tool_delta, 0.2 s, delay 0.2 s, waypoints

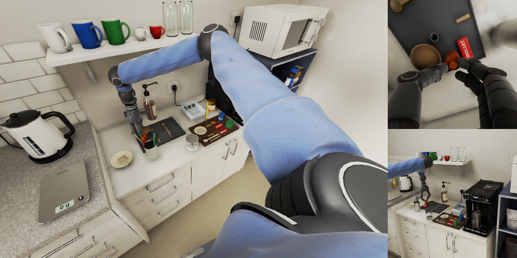R -327 655 659, 1 100 0, 10 0 -100, 15, tips 0 -20 177, 15 18 177, -15 17 178. Base. Head -34 44. Camera 744, 0 69 72, 100 0 0

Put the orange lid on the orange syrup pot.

R500500490500500500508t500498500i500508502m500504500 B500500499 E505498
